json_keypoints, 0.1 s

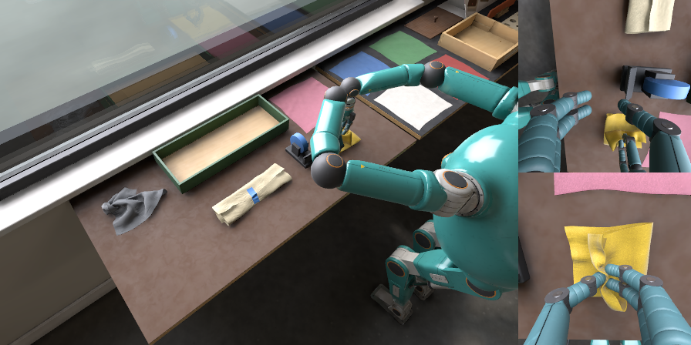R 569 62 47, 0 1 -100, 5 -100 -1, 0, tips 0 -7 143, 12 9 145, -12 9 145. L 500 227 139, -1 -1 -100, 100 0 -1, 37, tips 0 27 145, 12 -26 146, -12 -26 146. Base. Camera -14 943 1119, 48 -37 -80, -63 -77 -2
{"right": {"points": [569.2, 61.6, 167.0, 568.6, 72.4, 47.0, 569.6, 52.4, 46.9], "thumb": [0.0, -7.0, 143.0], "index": [11.5, 8.5, 145.1], "middle": [-11.5, 8.6, 145.3]}, "left": {"points": [500.8, 228.7, 258.7, 528.3, 227.5, 138.5, 471.6, 227.4, 139.0], "thumb": [0.0, 27.5, 145.3], "index": [11.5, -26.4, 146.3], "middle": [-11.5, -26.2, 146.4]}, "base": [0.0, 0.0, 0.000]}

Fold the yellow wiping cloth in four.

{"right": {"points": [568.9, 67.4, 164.0, 568.4, 78.2, 44.0, 569.4, 58.3, 43.9], "thumb": [0.0, 9.9, 133.8], "index": [11.5, -6.2, 138.1], "middle": [-11.5, -4.9, 138.9]}, "left": {"points": [500.8, 228.8, 258.7, 528.4, 227.5, 138.5, 471.4, 227.5, 139.0], "thumb": [0.0, 28.0, 145.3], "index": [11.5, -26.3, 146.3], "middle": [-11.5, -26.5, 146.4]}, "base": [-0.1, 0.0, 0.000]}
